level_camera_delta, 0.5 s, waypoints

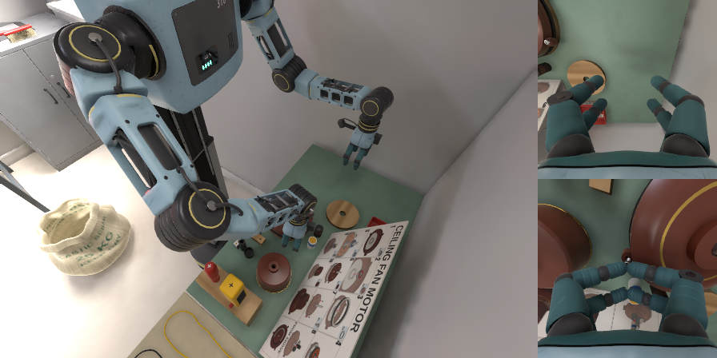R 67 748 333, 0 100 0, 35 0 93, 0, tips 19 -8 110, 19 7 109, -19 6 108, -19 -6 108. L 287 631 573, 0 100 0, 59 0 81, 60, tips 18 38 131, 19 -39 131, -19 -38 131, -19 38 131. Base. Camera 1583, -2 79 61, 100 2 0

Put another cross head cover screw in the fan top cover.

R500505499500500500500t500504498i500496497m500497498r500503498 L500500500500500500499t500500500i500500500m500501500r500499499 B500500500
